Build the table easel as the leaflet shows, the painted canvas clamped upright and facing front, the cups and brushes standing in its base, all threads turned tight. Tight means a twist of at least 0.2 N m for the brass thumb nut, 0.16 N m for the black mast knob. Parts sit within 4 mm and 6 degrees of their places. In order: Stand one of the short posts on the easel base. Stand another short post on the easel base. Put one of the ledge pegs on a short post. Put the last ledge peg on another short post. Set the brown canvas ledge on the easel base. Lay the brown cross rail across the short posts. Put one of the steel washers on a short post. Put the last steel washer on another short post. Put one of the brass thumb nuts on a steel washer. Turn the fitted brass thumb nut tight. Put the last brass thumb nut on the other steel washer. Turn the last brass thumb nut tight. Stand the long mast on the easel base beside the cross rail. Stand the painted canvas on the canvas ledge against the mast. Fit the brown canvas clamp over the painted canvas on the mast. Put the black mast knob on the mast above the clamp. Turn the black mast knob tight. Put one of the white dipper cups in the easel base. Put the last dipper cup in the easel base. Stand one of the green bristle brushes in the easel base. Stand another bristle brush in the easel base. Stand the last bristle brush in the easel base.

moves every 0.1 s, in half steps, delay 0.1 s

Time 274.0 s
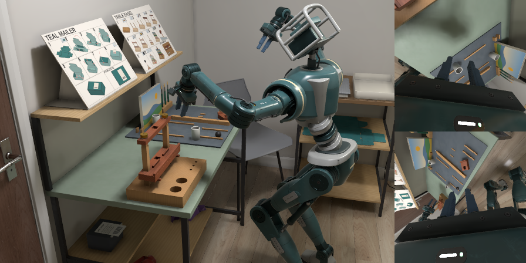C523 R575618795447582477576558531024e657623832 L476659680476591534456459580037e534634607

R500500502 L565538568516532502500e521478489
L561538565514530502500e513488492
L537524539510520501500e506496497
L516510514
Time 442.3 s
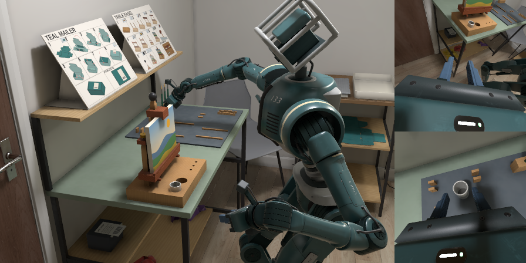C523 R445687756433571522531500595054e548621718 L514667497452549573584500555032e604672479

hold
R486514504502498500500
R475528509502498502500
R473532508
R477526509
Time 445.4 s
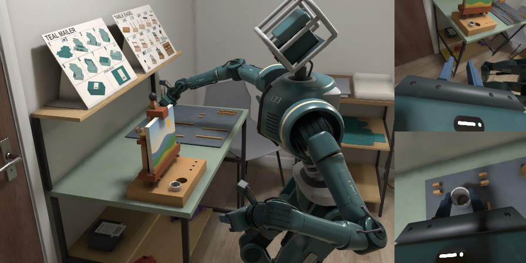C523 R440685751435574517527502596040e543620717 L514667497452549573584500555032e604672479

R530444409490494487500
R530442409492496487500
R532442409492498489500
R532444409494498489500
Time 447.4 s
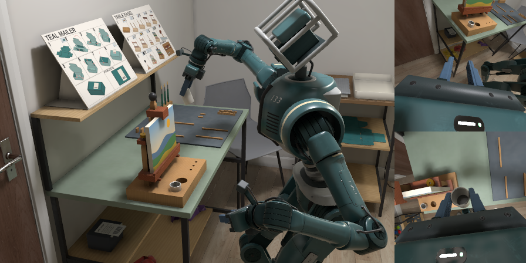C523 R481630657462592506527505596040e544599714 L514667497452549573584500555032e604672479

R512512395508502497500e431438432
R501528397508502501500e427446421
R491542402509502505500e426456415
R484552409509504507500e428470411
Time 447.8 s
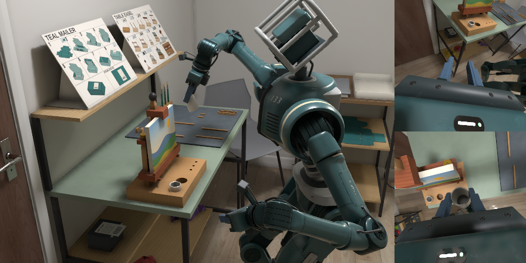C523 R485632636463592512529499596040e530585700 L514667497452549573584500555032e604672479

R481562416508502511500e431484408
R479570420506500517500e437494407
R479578430505500520500e442506409
R478584438505500522500
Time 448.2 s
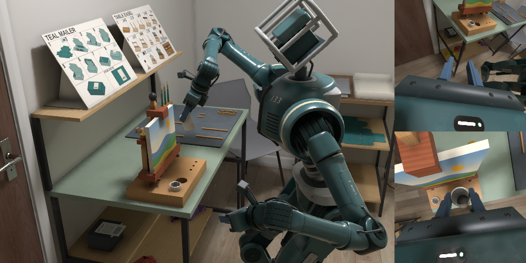C523 R481644618456588519531495595040e515581680 L514667497452549573584500555032e604672479

R479588444503498522500
R483592448503498522500
R488594451503498524500
R490592457501496524500e464554414
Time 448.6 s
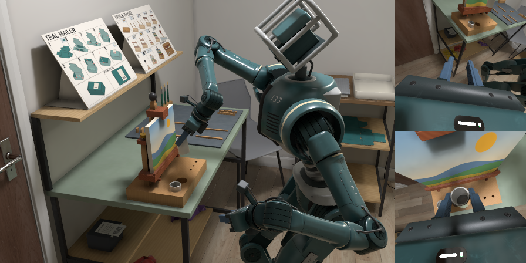C523 R477663605444580521531496595040e503587662 L514667497452549573584500555032e604672479

R494576469500496518500e476546437
R496556484499498510500e485538462
R497534494501500504500e493524475
R499522496500500502500
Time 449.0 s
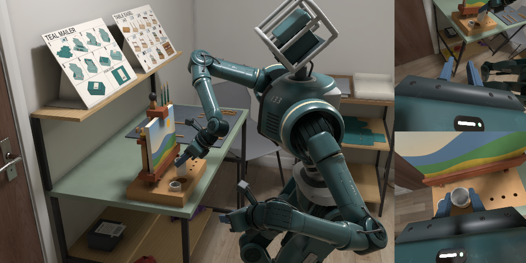C523 R476679598433572521529500596040e498597647 L514667496452549573584500555032e604672479

R500512498
hold
R500502500
hold
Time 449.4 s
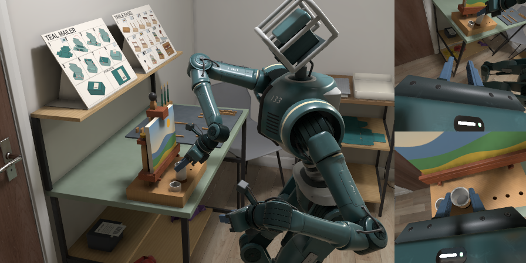C523 R476682598433571521529500596040e497599645 L514667497452549573584500555032e604672479

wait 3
R500500500
R500504500502500502500
R502508500
R502510500
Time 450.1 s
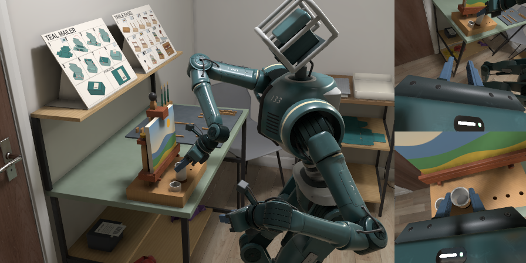C523 R476683598432571521529499596040e497599645 L514667497452549573584500555032e604672479

R500510500
R500512500
R500512500
R500510500
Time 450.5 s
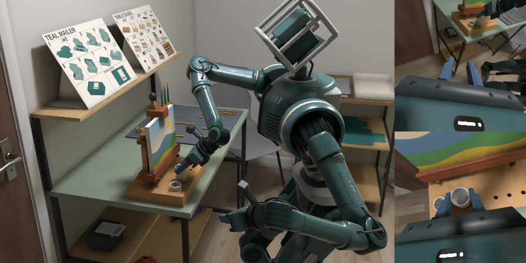C523 R476685598432570522529499596040e496601644 L514667497452549573584500555032e604672479

R500510500
R500510500
R500510500
R502510500
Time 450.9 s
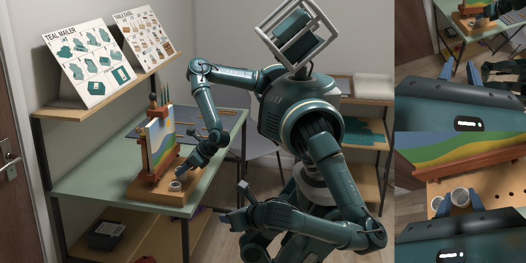C523 R476687598432570521529499596040e496603643 L514667497452549573584500555032e604672479

R502510500
R500510500
R500510500
R500510500
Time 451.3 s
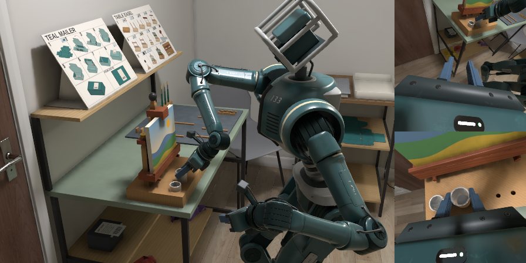C523 R476690598432570522529499596040e496604643 L514667497452549573584500555032e604672479

R500510500
R500510500
R500510500
R500510500
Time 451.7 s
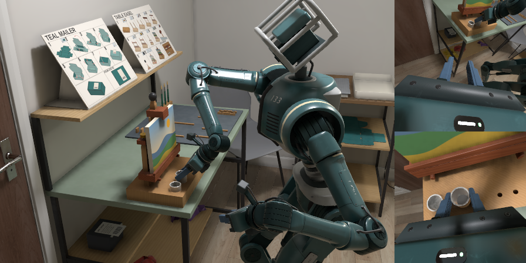C523 R476692598432570521529499596040e495606642 L514667497452549573584500555032e604672479

R500510500
R500510500
R500508500
hold
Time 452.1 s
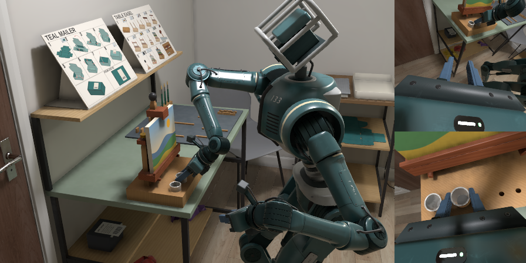C523 R476694598432570521529499596040e495608642 L514667497452549573584500555032e604672479

hold
hold
R500500500500500502514
hold
R500500500500500500500
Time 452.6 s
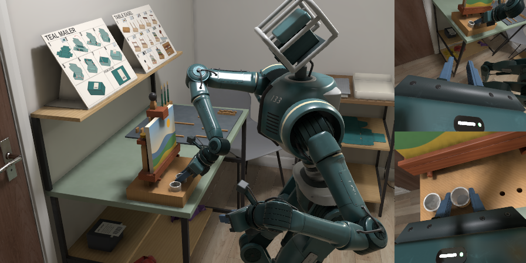C523 R476694598432570522529499596040e495608641 L514667497452549573584500555032e604672479

hold
hold
hold
hold
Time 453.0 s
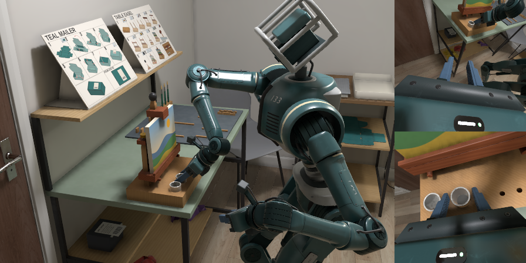C523 R476694598432570521529499596054e495608641 L514667497452549573584500555032e604672479

hold
R506494499
R520482495
R529472492e504480487
R531470490
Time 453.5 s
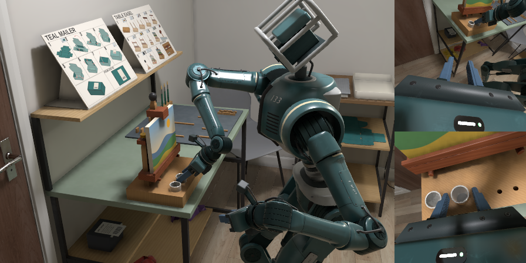C523 R479692597432570521529499596054e495607641 L514667497452549573584500555032e604672479

R523476493
hold
hold
hold
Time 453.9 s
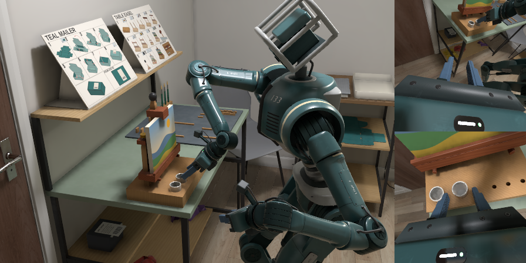C523 R483688596432570521529499596054e496604639 L514667497452549573584500555032e604672479

hold
R525482489511490494470 L488462500490510497500
R550464479523480489500 L475426497479520495500
R555454477528476484500 L469408496473526493500
R546454482526476482500 L469408498475526491500
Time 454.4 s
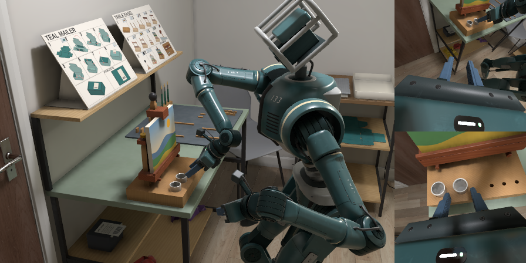C523 R488684594433571522522491597043e497601636 L512660496458555572587502549032e598666471

R537452487524476481500 L469408498475526491500
R529450490523476479500 L471408496477528493500
R520450495521474479500 L471408496479528493500
R512450502519474479500 L471408494479528493500
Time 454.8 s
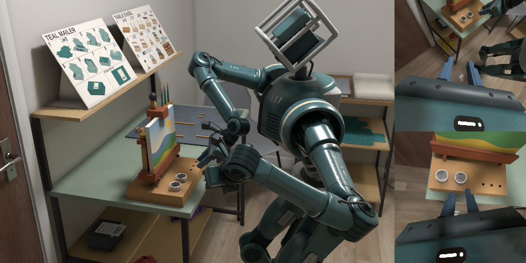C523 R496674591439576524502471596024e499594635 L505640495477570567595504529032e584639455

R509452511517472480500 L471406494479528491500
R508452513517472480500e514464545 L471412496481526492500e449332529
R506450515517472480500e516466544 L480444501487518496500
R504454514515474480500
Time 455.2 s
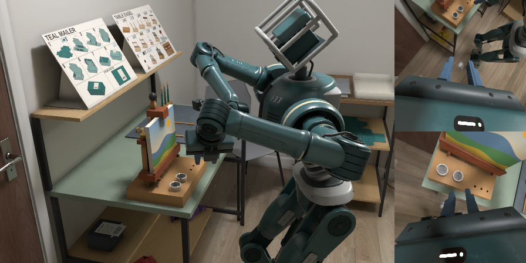C523 R498664592446581523478460589024e502586642 L499621494494581559600500509032e574599455

R503472508510484487500
R500490502
hold
R500500500
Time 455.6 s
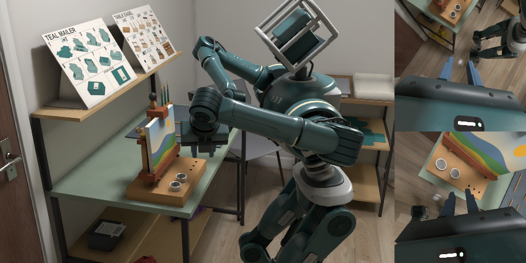C523 R499657594452584523463457582024e504583648 L498618494497582557600500506032e572595457

hold
B501497497
B503493493
B506487488
B508482483
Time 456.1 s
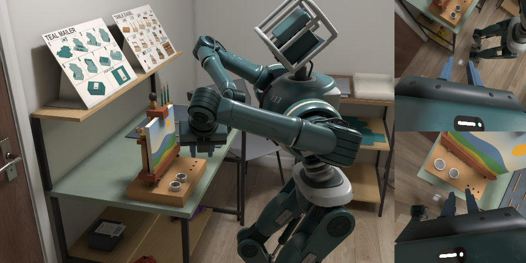C523 R498657596452584523464456583024e503583650 L497618496497582557600500505032e570595458

B509477478
B511473474
B512469471
B514466469
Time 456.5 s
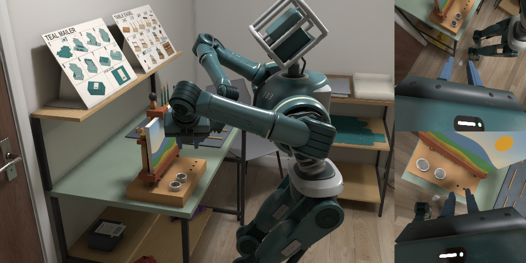C523 R495657610453584526469456585024e503583664 L487618511501582557600500499032e558595468

B514464466
B515463465
B515462464
B515462464
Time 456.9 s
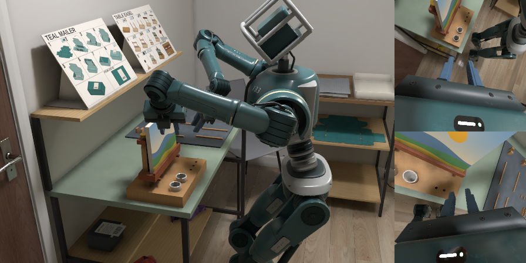C523 R491657634456584531478457587024e504583687 L473618536506582557599500489032e540595487

B515463465
B514465466
B513467469
B512470472
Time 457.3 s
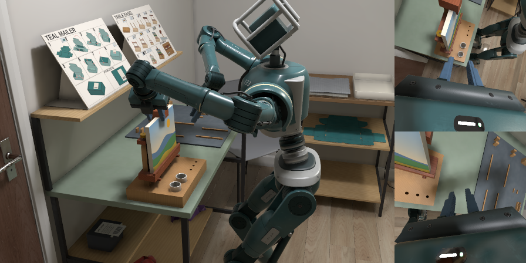C523 R489657660459584535487457589024e508583710 L462618564512582556598500479032e523595508

B511474475
B509479479
B507484484
B504488489
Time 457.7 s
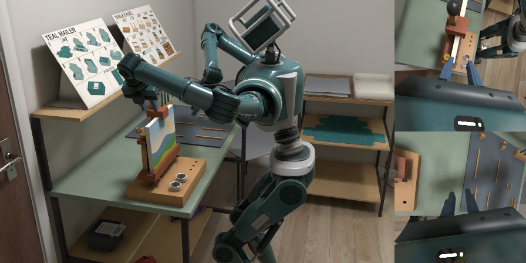C523 R489657678462584538494457590024e512583727 L455618585516582555596500471032e511595524

B502494494
hold
hold
hold
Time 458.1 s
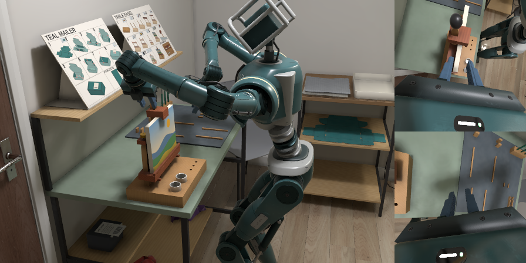C523 R490657683463584539496457590024e514583732 L454618590518582554595500469032e509595529

hold
hold
hold
hold
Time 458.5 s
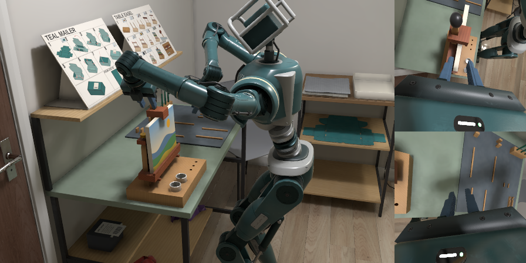C523 R490657683463584539496457590024e514583731 L454618590517582555595500470032e509595528

R479494525501486494500
R458488548504470487500
R452488563506464485500
R454490563506464487500
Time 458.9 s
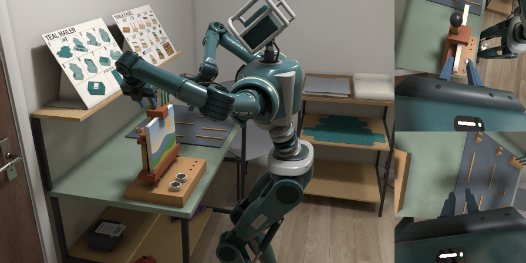C523 R484656689463586535481456588024e517584738 L454618590517582555595500470032e509595529

R458492564507464489500
R458496566507462489500
R461500570509462491500
R463502571511462491500e542512547
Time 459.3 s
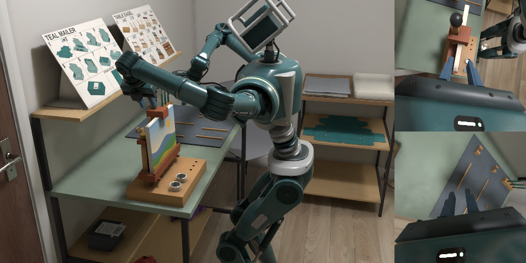C523 R475655703462588529455455577024e525587752 L454618590517582555595500470032e509595529

R465502573513464492500
R469502575513464492500
R472506578513464492500
R472508578515464494500
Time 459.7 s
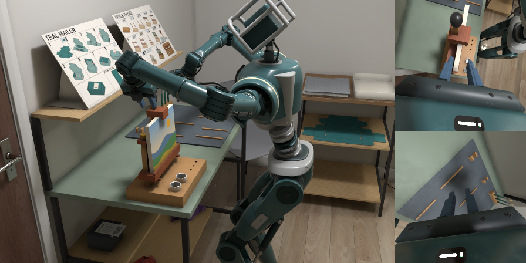C523 R468655719460588526433453558024e534591762 L454618590517582555595500470032e509595529

R474508578517466494500
R476508578517466494500
R478510578517466494500e533510522
R478512578520466495500
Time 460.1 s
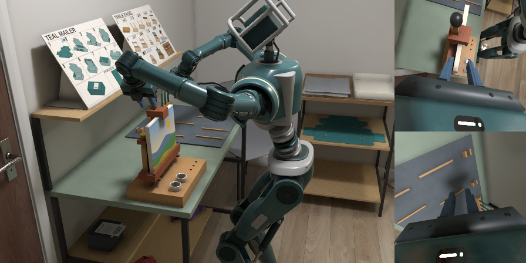C523 R463657736458587526419451533024e542595769 L454618590517582555595500470032e509595529

R480510577522468495500
R482512577522468495500
R482512575522468495500
R482512575524470495500
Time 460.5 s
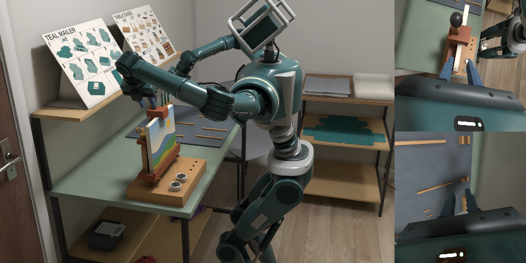C523 R459660752454585528413451505024e548598773 L454618590517582555595500470032e509595529

R484514575523470493500
R485512573524470495500
R487514572526472495500e513506506
R487514570526472495500
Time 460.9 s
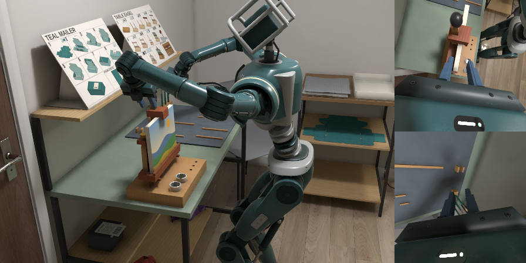C523 R456663768452582531413457478024e551601775 L454618590517582555595500470032e509595529

R485514569526472495500e507520507
R487514568527474494500e509526509
R489516568528474496500
R486516564530474496500
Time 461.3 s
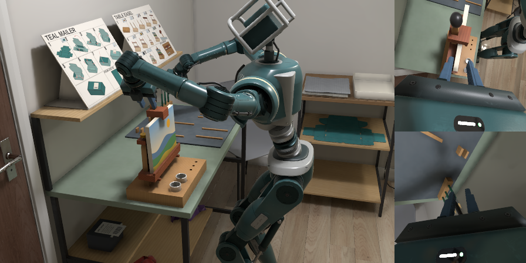C523 R453666782448577537418467453024e553604776 L454618590518582555595500470032e509595529

R488520562530476496500e501520504
R487522556532478498500e499526504
R489524554532480500500e499528504
R490524548532482500500e498522502
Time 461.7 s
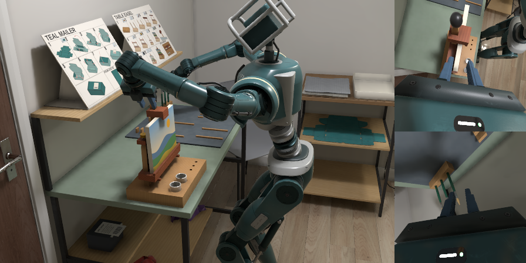C523 R450670795443570543428482433024e553609777 L454618590517582555595500470032e509595529

R495524537530486500500e494518501
R497522527526490501500e496516501
R498516518520494501500e498512500
R498510512512496500500
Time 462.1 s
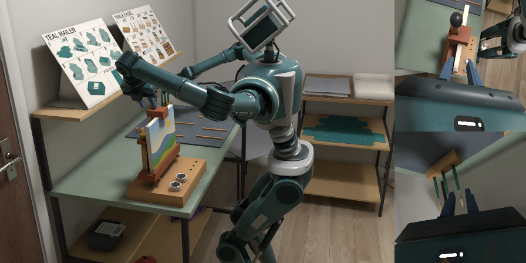C523 R449675803438560551434497425024e553613777 L454618590517582555595500470032e509595529

R499504506506498501500
R501502504
hold
hold
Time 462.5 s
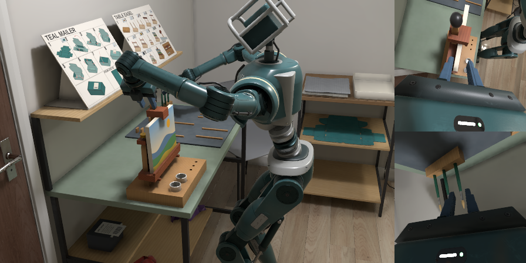C523 R449676804437557553436500424024e552614777 L454618590517582555595500469032e509595529

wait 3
R489512509502498498500
R478524517501498496500
R476526519
R480520517
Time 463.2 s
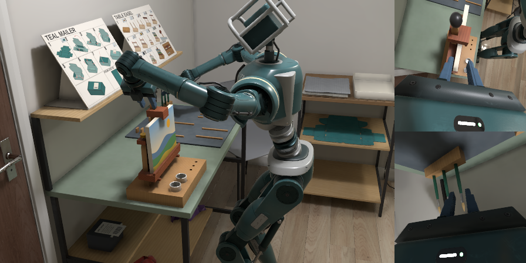C523 R447679806438558552436501423024e549615776 L454618590517582555595500470032e509595529

R484516514
R483514512
hold
R496502503
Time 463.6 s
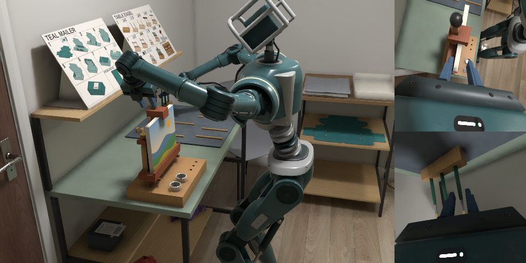C523 R443683809438558552436501423024e545617774 L454618590517582555595500470032e509595529

hold
hold
R500500500500500500476
hold
hold
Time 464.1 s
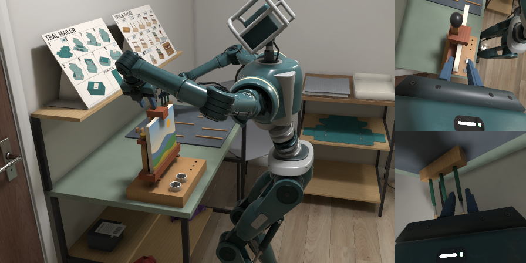C523 R443683809438558552436501423020e544617774 L454618590517582555595500469032e509595529

hold
R500498500
R500490500498500500500
R500482502
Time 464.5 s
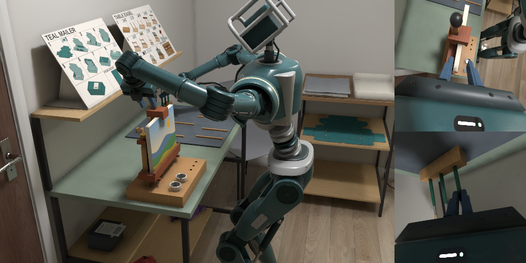C523 R443683809438558552436501423008e544617774 L454618590518582555595500469032e509595529

R500476502e513496504
R502474500e509496505
R502472498e511494505
R500464500
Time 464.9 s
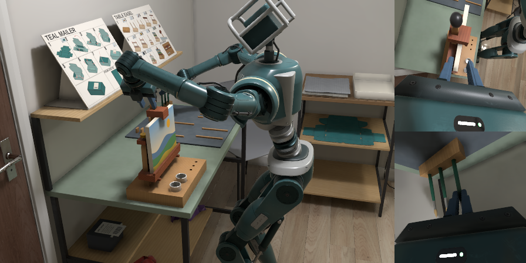C523 R443678810438559552436500423008e546616775 L454618590518582555595500469032e509595529

R500464500
R498466500
R500476500
R500484500
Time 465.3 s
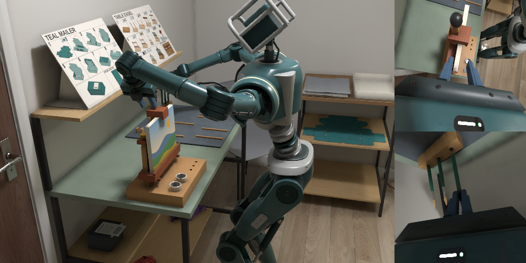C523 R443671810438559552436501423008e548613776 L454618590517582555595500469032e509595528

R500490500
hold
hold
hold
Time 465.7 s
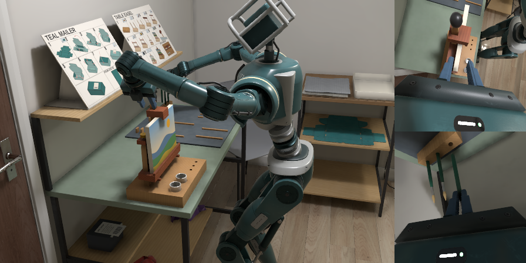C523 R443669810438559552436501423008e548613776 L454618590518582555595500469032e509595528

R496502452498486498500
R493502404496474499500
R496502381496468497500
R501502383496464497500e515490504
